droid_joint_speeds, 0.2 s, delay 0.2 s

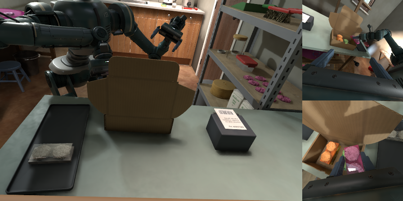R joints 104 44 -101 125 -125 89 97, 492 -182 112, 66 -19 -73, -27 -96 2, 49. L joints 24 39 12 123 -75 83 -6, 400 187 211, 29 -91 -29, -86 -38 33, 110. Torso joints 263. Base. Camera 938 -528 463, -52 65 -55, 73 67 11

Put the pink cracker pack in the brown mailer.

[-0.08, -0.48, 0.05, -0.56, 0.15, 0.39, 0.43, 0.57, 0.00, 0.00, 0.00, 0.00, 0.00, 0.00, 0.00, 0.00, 0.000, 0.000, 0.000, 0.00]
